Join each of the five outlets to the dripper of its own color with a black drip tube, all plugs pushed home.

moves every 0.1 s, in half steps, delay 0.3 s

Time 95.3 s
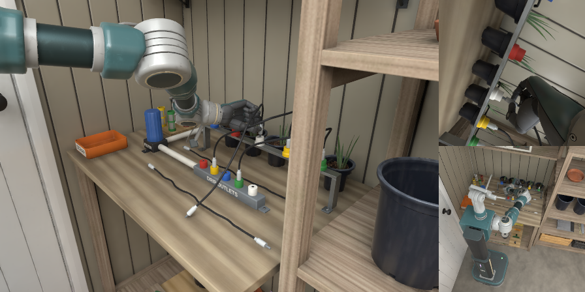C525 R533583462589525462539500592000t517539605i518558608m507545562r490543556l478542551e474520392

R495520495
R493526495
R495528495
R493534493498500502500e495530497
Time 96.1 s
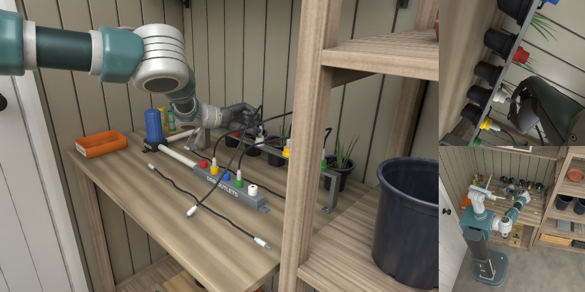C525 R533585462589525462539499592000t514540604i518560608m507545562r490543556l478542551e474523392

R494530489
hold
hold
R498510498t505514491i504480489
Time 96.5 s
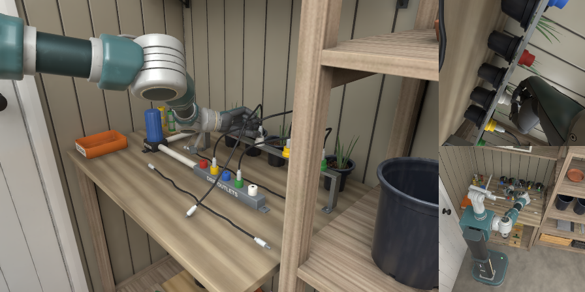C525 R533588462589525462540499592000t512541604i518561608m507545562r490543556l478542551e473526391

R501496504t500499500i500499500
R501492506i500501500
R500488502t500500499i500502500
R500474502t500499499i500503500
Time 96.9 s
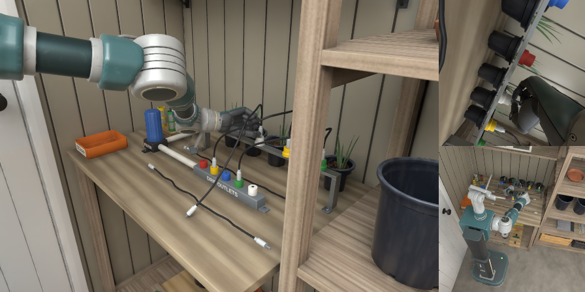C525 R533588462589525462540499592000t512541604i518560608m507545562r490543556l478542551e473526391

R500462502t500499500i500503500
R500466502t499497500i499503500
R498480502t500498500i500501500
R496492501i500499500
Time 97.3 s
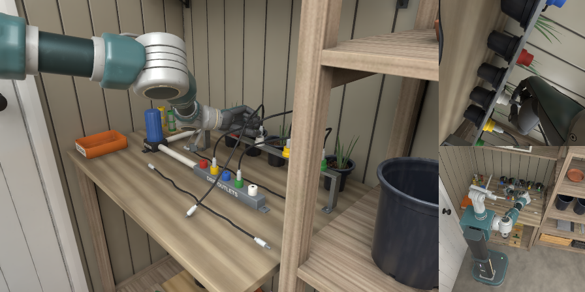C525 R533586462589526462540501592000t512538604i518562608m507545562r490543556l478542551e474525391

R496496501
Rt502497501m500499505r500498504l500499501
Rt504497502m500498507r500499504l501497503
Rt504497502i500499500m499499509r500497504l501497504
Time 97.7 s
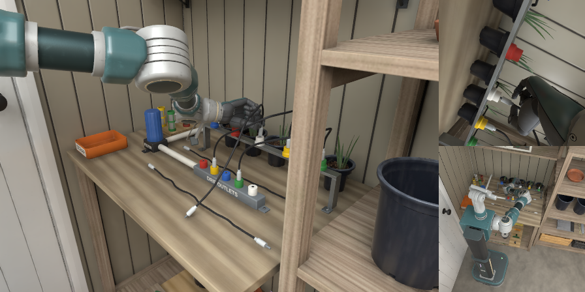C525 R533581463589525462539501592004t512536604i518564608m507545562r490543556l478542551e475522390

Rt503498501r500499505l501499505
Rt502502501i500497500m500501505r500499506l500500506
R496496499t502504500i501494499l500500504
Rt501504500
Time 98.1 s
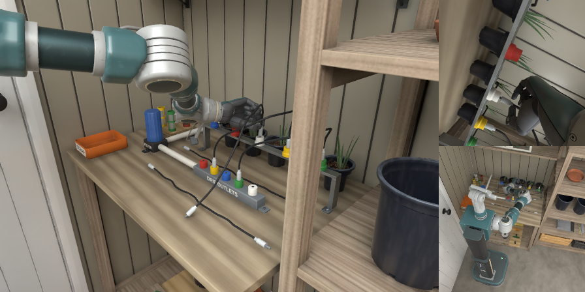C525 R533581463589525462540501592005t515533606i518563608m507543569r490541560l479539554e475522390

Ri501494500
R498498500i500495500
Rt500502500i500495500
Rt501501498i501496498
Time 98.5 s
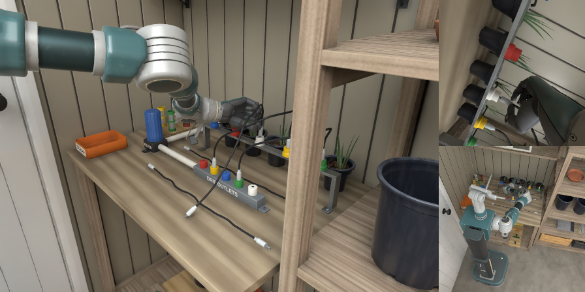C525 R533581463589525462539501592001t517535606i519558608m507544574r490540566l479539559e475522390

Rt502511493i503489492m500500497r500501498l500500498
Rt503518487i504483486r500500497l501500497
Rt502516491i503485490m500500497
Rt502514492i503486491m500500497r500500497l501501497
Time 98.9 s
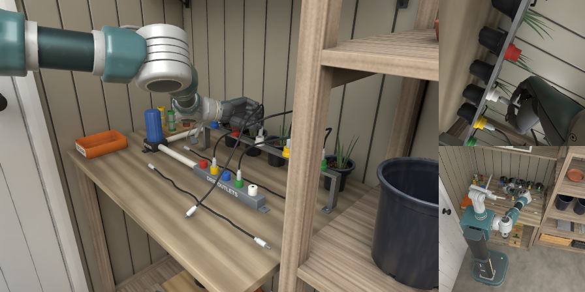C525 R533581463589525462539501592000t517536607i519554609m507544574r490540566l479539559e475522390

Rt502517490i503484489m500500497r500500497
Rt503520487i504481486m500500497l500500498
Rt503522485i505479484m500500497r500500497l500500498
Rt504527479i506474477m500500497l500500498
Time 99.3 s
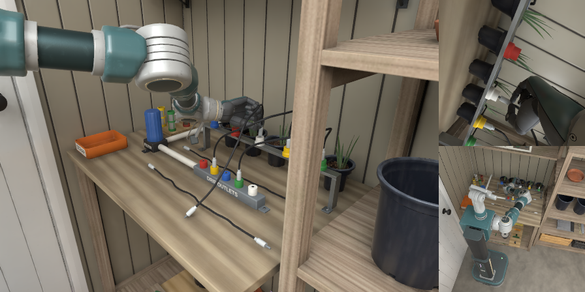C525 R534580463589525462540501592000t518537606i519553608m507544570r490540563l479539556e475522390

R494504501t505530475i507472473m500500497r500501497l500501498
R492508501t506531474i508472472m500500497l500501498
R492516499
R490524500t506531473i508470471m500501498r499501499l500501499
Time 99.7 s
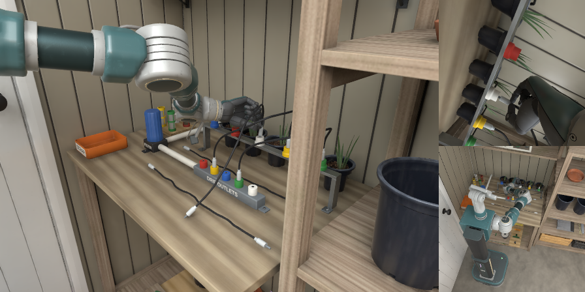C525 R534580463589525462540501592000t517537606i519553608m507544566r491540559l479540553e475522390

R489532498r499501499e493514509
R489538498
R489542498
R488546498i509467469r500501499
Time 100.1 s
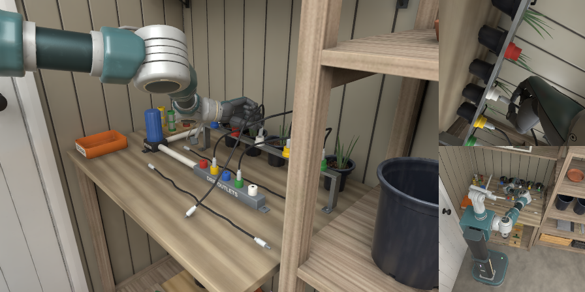C525 R533581462589524461540500592000t517539606i519555609m507544563r490541557l478541551e474523390

hold
Rt510525477r500501499
hold
R491538497
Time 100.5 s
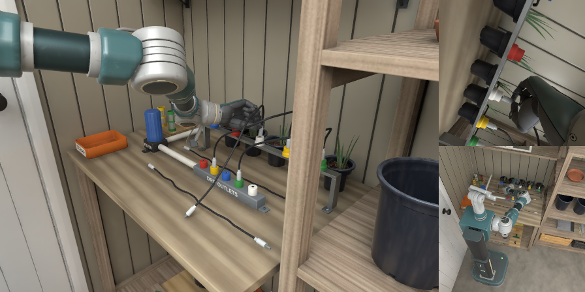C525 R533582462589524461540498592000t512543605i518559610m507545563r490542556l478542551e474524391

hold
hold
R489536496
R489536494
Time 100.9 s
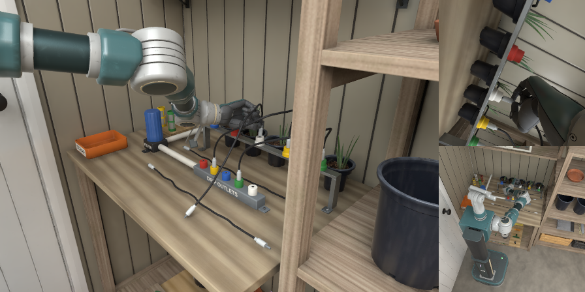C525 R533582462589524462540498592000t512544604i518560610m507545563r490543556l478542551e474524391

R489538492
R489542492
hold
hold
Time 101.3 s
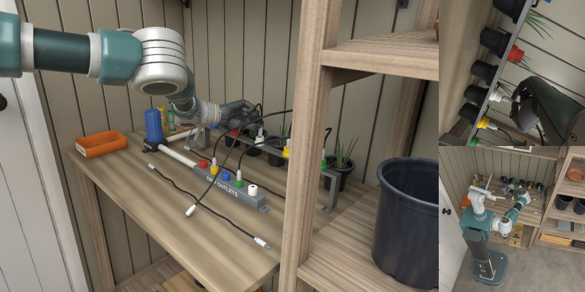C525 R533582462589524462540498592000t512544604i518560610m507545563r490543556l478542551e474524391

hold
R489540492
R488538490
R490540489
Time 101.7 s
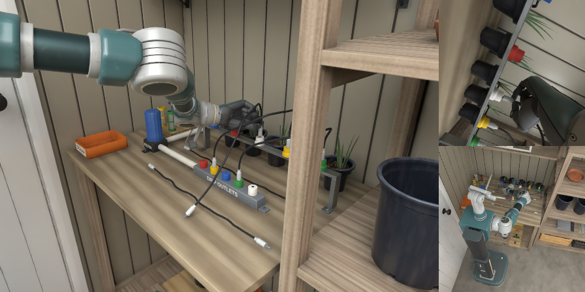C525 R532582462589524462540497592000t512545604i518561609m507545563r490543556l478542551e474524391

R491538491
hold
hold
R498518500t510520482i509466474m500500501r500500501
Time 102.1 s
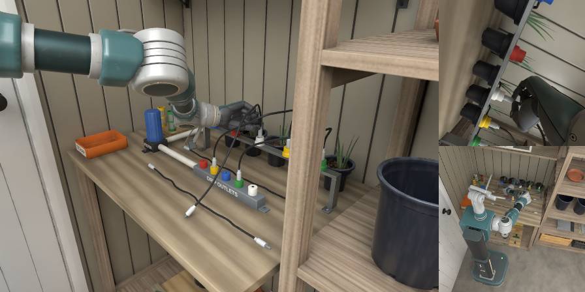C525 R532583461589525462540498592000t512545604i518562609m507545563r490543556l478542551e474524390

R505498507t507508494i505478487m500499505r500499504l501498502
R506496509t505489501i501498496m499499509r500498508l500499504
R501496506t503483504i499508499m499501507r500499506l500498505
R485494506t504483504i499511499m500500503
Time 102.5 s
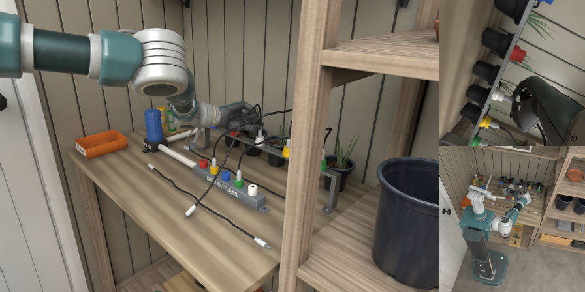C525 R532583461589525462540498592000t513545604i518562609m507545563r490543556l478542551e474524390

R469486511500500500500i499509501m500500502r500500502l500500502
R447474525503500508500t501497499i500502500m500500502r500500502l501500502e496480515
R428468532506500515500t499501499m500499503e497474517
R401472530510492523500t499502499r500500501l500500502e504472501
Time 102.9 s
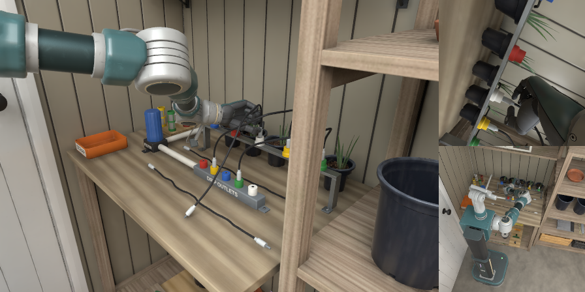C525 R533583463589526461540501592011t517529607i517566607m506545571r490541563l478539556e474523390

R383484515511486529500r500499501l500500502e511482482
R374500496511480531500e517484467
R372512482511474531500
R373522467507470531500
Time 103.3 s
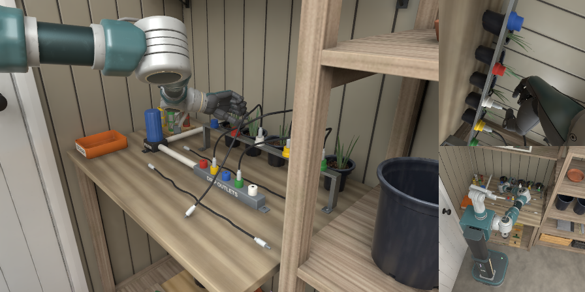C525 R519578469587536465537500593015t517526607i517568607m506543574r490541565l479539558e475518392

R380524456505468532500e521502440
R394528434504466536500e523500417
R415528412502466538500e527494386
R454526388500466536500e523486351
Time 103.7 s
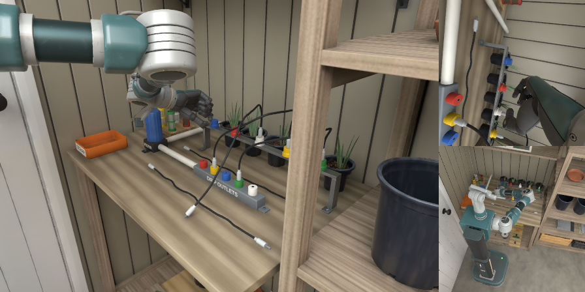C525 R493580467581556483520500598014t517526606i517568607m506543574r490540566l479539560e478516383

R488522374497468535500e511478324
R514520368497470531500e493470315
R526520370496472529500e475462330
R531530374494474527500e462470348
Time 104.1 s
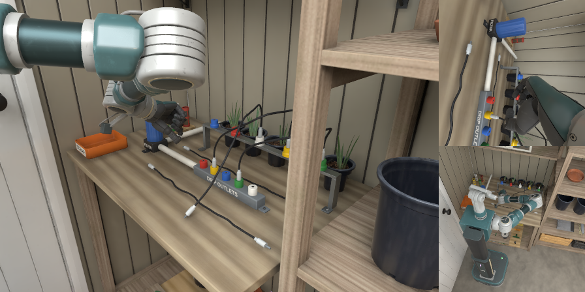C525 R475586451567575502496500600014t517526606i517568607m506543574r490540566l479539560e483515362

R530542382492476526500e455490369
R526570399493480521500e462514411
R520590424496486515500e479522455
R512584458497492509500e494526491
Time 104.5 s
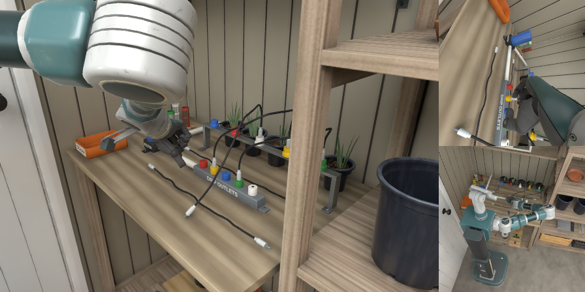C525 R478591425548587512476500597014t517526606i517568607m506543574r490540566l479539560e480509327

R502560486e501528506
R496532499
R496512501
R498502500
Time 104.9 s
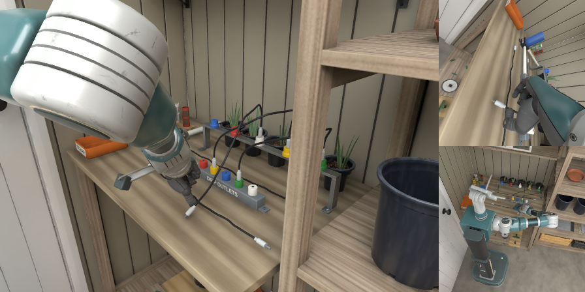C525 R483607408537592514466500594014t517526606i517568607m506543574r490540566l479539560e474513316

hold
hold
hold
R498500502500502498500
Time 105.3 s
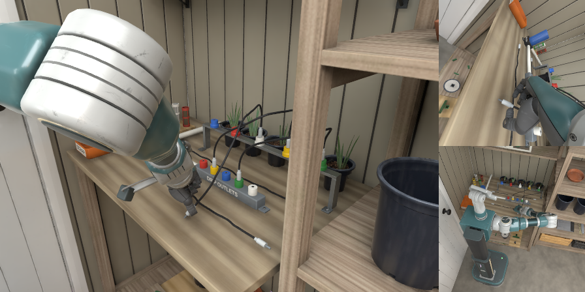C525 R483611408537592514465500594014t517526606i517568607m506543574r490540566l479539560e475515316

R499502504502506498500
R501506504501508496500
R503506504501508496500
R503506506501508496500
R503506508501510496500
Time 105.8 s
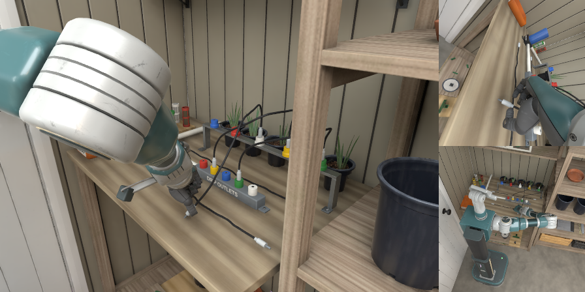C525 R483612409538592513468500595014t517526606i517568607m506543574r490540566l479539560e474517316

R503506506501508496500
R501506504501506496500
R500508502501504496500
R498508502
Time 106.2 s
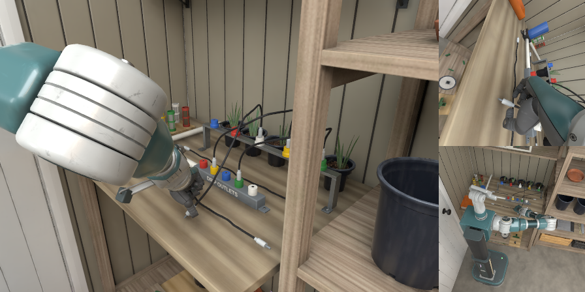C525 R485613410541590511474500596014t517526606i517568607m506543574r490540566l479539560e473522315

R498506500
hold
hold
R498500500
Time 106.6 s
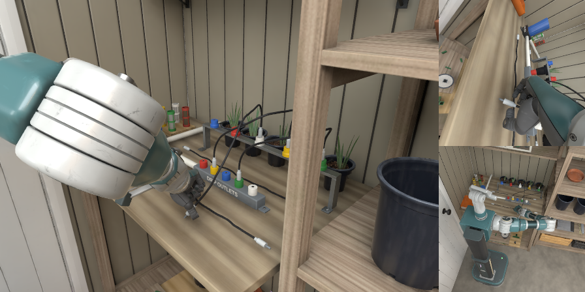C525 R485615410543590511476500597014t517526606i517568607m506543574r490540566l479539560e472525315

hold
Rt500504500i500495500
hold
Rt500504500i500495500
Ri500495500
Rt500502500i500495500
Rt500502500i500495500
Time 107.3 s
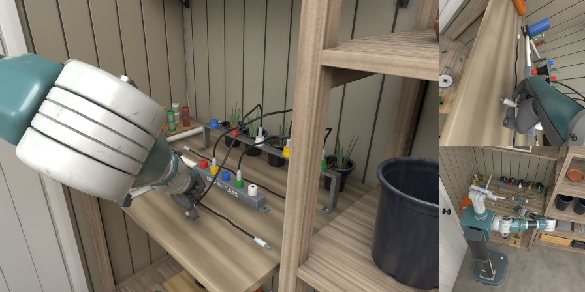C525 R485615410543590511476500597010t517529607i518564608m506543574r490540566l479539560e472525315

Rt500503500i500495500
Rt500503500i500495500
Rt500499499i500499499
Rt501504497i501495497m500500499r500500499l500500499
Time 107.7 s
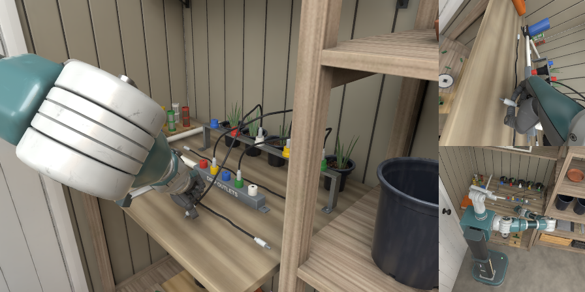C525 R485615410543590511476500597004t517532607i518559608m506543574r490540566l479539560e472525315

Rt502510494i502491493m500500497r500500497l501500497
Rt502514493i503488492
Rt501512494i502489493m500500497r500500497l501501497
Rt501512495i502488494m500500497r500500497l501500498
